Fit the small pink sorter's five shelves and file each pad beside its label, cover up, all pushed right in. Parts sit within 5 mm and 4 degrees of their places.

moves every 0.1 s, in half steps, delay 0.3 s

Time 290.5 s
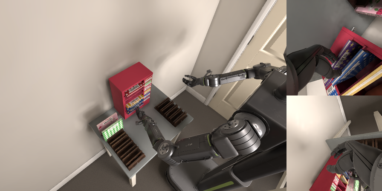C553 R593710451409486539489599511029t513518605i520561606m505560605r492533555l482532550e703668429 L506746403464485592510401488029t513482604i519441605m505440605r492466555l482468550e545686304

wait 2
L508496492t500505500i501491501m500495500
L514494482503498499500i501490500
L519492469509490493500t500504500i501490500
L519486460517478481500i500497500
L508476454528464468500i500502500
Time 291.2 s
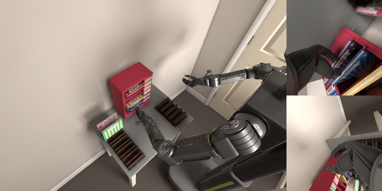C553 R593710451409486539489599511029t513518605i520561606m505560605r492533555l482532550e703668429 L506746403464485592510401488030t513482604i519441605m505439605r492466555l482468550e545685305

L499466450540450456500
L486458449552436443500
L477450451560426434500i500501500
L463444452565416425500
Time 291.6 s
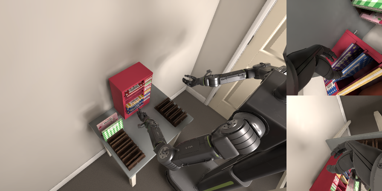C553 R593710451409486539489599511029t513518605i520561606m505560605r492533555l482532550e703668429 L508744398455482587504402482040t513486604i520432606m505435605r492466555l482468550e545686298

L454440453570410421500
L444438451573406418500
L438436451574404416500
L431438452574404416500
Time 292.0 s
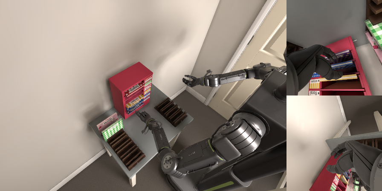C553 R593710451409486539489599511029t513518605i520561606m505560605r492533555l482532550e703668429 L503737390421481559485413453039t513487604i520435605m505435605r492466555l482468550e550689291

L426440454574404416500
L423446455574404416500
L421454456573404418500
L424466458572406419500
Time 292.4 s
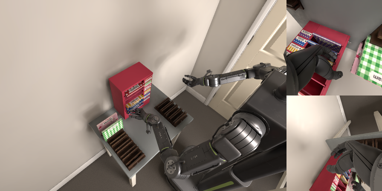C553 R593710451409486539489599511029t513518605i520561606m505560605r492533555l482532550e703668429 L493729381401510509487447416039t513487604i520435605m505435605r492466555l482468550e553691290

L426476459569410422500
L433488464565418427500
L438496466557426435500
L449504472548440446500
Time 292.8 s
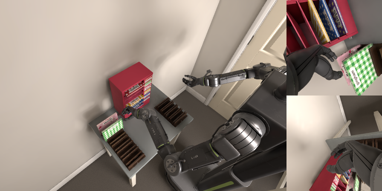C553 R593710451409486539489599511029t513518605i520561606m505560605r492533555l482532550e703668429 L481723373421556474520483403039t513487604i520435605m505435605r492466555l482468550e553691295

L460506477537452457500
L476506486524470473500
hold
hold
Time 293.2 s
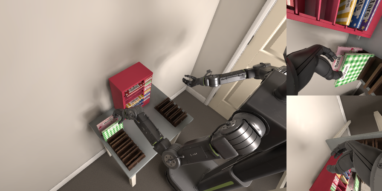C553 R593710451409486539489599511029t513518605i520561606m505560605r492533555l482532550e703668429 L472723367460587472556499417039t513487604i520435605m505435605r492466555l482468550e551690303

hold
L501498498500498500500
hold
hold
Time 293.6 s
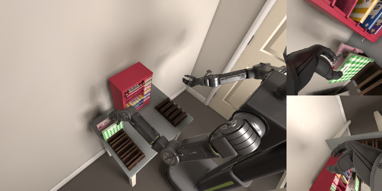C553 R593710451409486539489599511029t513518605i520561606m505560605r492533555l482532550e703668429 L470724366474594478566500425039t513487604i520435605m505435605r492466555l482468550e549689306

L501512498t500497500i500503500m500502500
L500526496t500495500i500505500m500505500
L502544496i500505500
L501552498t500496500i500505500m500505500
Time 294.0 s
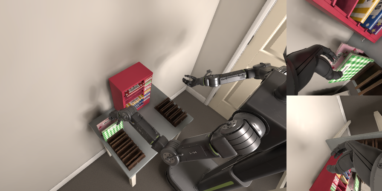C553 R593710451409486539490599511029t513518605i520561606m505560605r492533555l482532550e703668429 L470724366474594478567500425039t513487604i520435605m505435605r492466555l482468550e549689306

L501552498t500496500i500505500m500505500
L501542498t500496500i500506500m500505500
L501528498t500496500i500506500m500505500
Lt500496500i500506500m500505500
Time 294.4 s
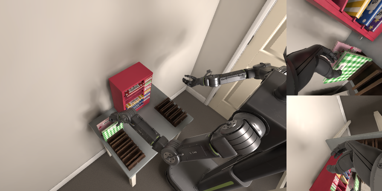C553 R593710451409486539489599511029t513518605i520561606m505560605r492533555l482532550e703668429 L469731365474594477567500425028t513482604i520441605m505441605r492466555l482468550e550689307

L503506499t500496500i500506500m500505500
Lt500496500i500506500m500505500
Lt500495500i500506500m500505500
Lt499495500i500506500m500505500
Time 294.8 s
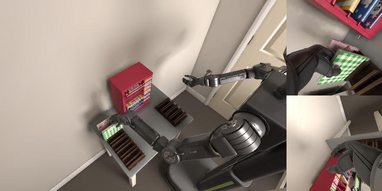C553 R593710451409486539489599511029t513518605i520561606m505560605r492533555l482532550e703668429 L469735365474594478567500425017t513477605i520448606m505447605r492466555l482468550e551690308

Lt499500500i499501499m500505500
Lt500497499i499503499m500501500
Lt502484495i498508497m500505497r500500499l500499499
Lt503473489i497514495m499510494r500500497l501500498
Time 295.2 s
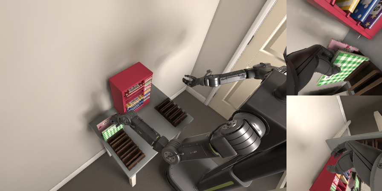C553 R593710451409486539489599511029t513518605i520561606m505560605r492533555l482532550e703668429 L469736366474594478567500425009t513474605i521453606m505452606r492466555l482468550e551690308

Lt504467484i496518492m499514492
L501498498l501499498
Li496518491m500514492r500500498l501500498
Lr500500498
Lr500500498l500500498
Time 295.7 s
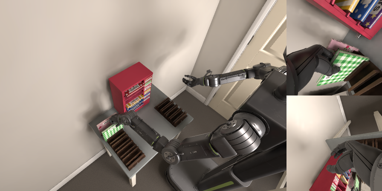C553 R593710451409486539489599511029t513518605i520561606m505560605r492533555l482532550e703668429 L470736366474594478567500425006t512472604i520453606m504453605r492466553l482467548e551690308

hold
Lr500500498l501501499
Ll501501500
hold
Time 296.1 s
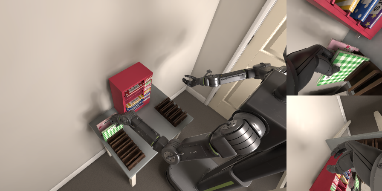C553 R592710451409486539489599511029t513518605i520561606m505560605r492533555l482532550e703668429 L469736365474594478567500425006t513472604i520454606m506453605r492466551l483467546e551690308

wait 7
L504484500
L506468502
L510444506
L516428509498504499500
L524420505496520498500
L533420499492542499500
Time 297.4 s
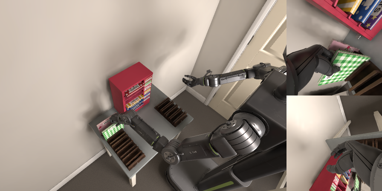C553 R592710451409486539490599511029t513518605i520561606m505560605r492533555l482532550e703668429 L470734366474594478567500425006t513472604i521454606m506453605r492466550l483468545e551690307

L542430487484568496500
L549442475476588495500
L557454467465602496500
L564464461455610499500e440432415
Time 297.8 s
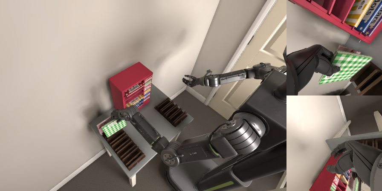C553 R593710451409486539489599511029t513518605i520561606m505560605r492533555l482532550e703668429 L473722367472594479557498418006t512472604i521454606m506453605r492466550l483468545e550689305

L572474456443610507500e429408410
L577484450435606516500e424388412
L584496444429598529500e433384421
L589504442430592545500e449398434
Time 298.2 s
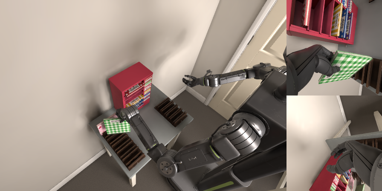C553 R592710451409486539489599511029t513518605i520561606m505560605r492533555l482532550e703668429 L481715363462590479509481402006t512472604i521454606m506453605r492466550l483468545e544683293

L594508441436586560500
L596510446445584575500
L594508456460584585500
L593504469475584591500
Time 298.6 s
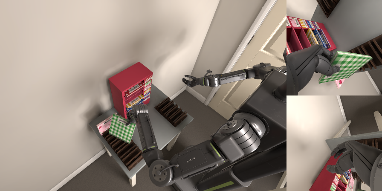C553 R592710451409486539489599511029t513518605i520561606m505560605r492533555l482532550e703668429 L493713355435572476468445423006t512472604i521454606m506453605r492466550l483468545e533667280

L589498485489588590500
L583492498496594587500
L574486515501600581500
L562480532501604572500
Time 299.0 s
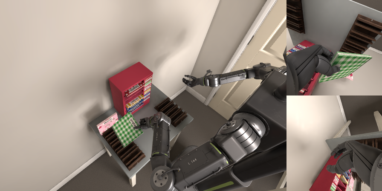C553 R593710451409486539489599511029t513518605i520561606m505560605r492533555l482532550e703668429 L505713349405531500473416453006t512472604i520454606m506453605r492466550l483468545e534661270

L549478548497606559500
L536476560491604548500
L521476569483596536500
L510474576479584526500
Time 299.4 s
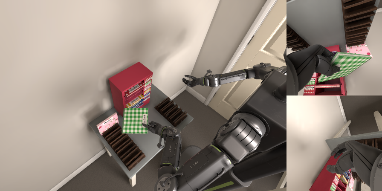C553 R593710451409486539489599511029t513518605i520561606m505560605r492533555l482532550e703669429 L516710354414491550489408464006t512472604i520455605m506453605r492466550l483468545e537659262

L500474574477568519500
L495474565480552511500
L494480545488534508500
L496486524
